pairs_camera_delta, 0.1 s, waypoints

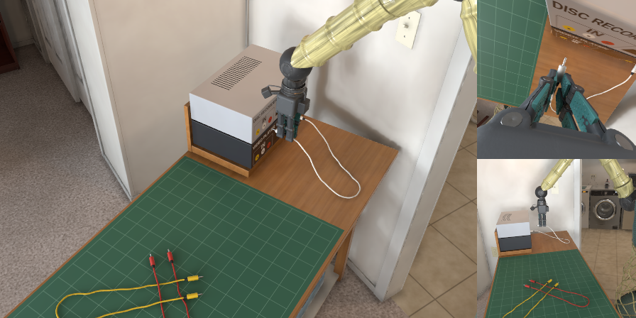R 141 -78 1420, -3 73 69, 54 -57 62, 10. Camera 1105, 0 -74 -68

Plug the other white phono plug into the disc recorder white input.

position x=+10 y=-16 z=+20 rotation rx=-0.7 ry=+2.2 rz=-0.9 grip=-10
